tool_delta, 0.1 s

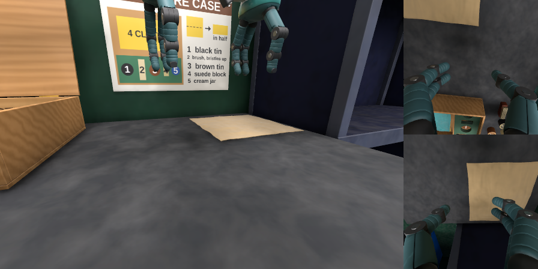R 114 -36 377, 4 100 2, -37 -1 93, 78, tips 0 -48 146, 12 47 146, -12 47 147. L -64 -40 315, 5 100 4, 39 2 -92, 77, tips 0 48 146, 12 -47 147, -12 -46 147. Base. Head 0 17. Camera 124, 0 29 96, 100 0 0

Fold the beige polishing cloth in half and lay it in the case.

R501500500500500500501t500500500i500500500m500500500 L499500500500500500501t500500500i500500500m500500500 B503487485 E501499
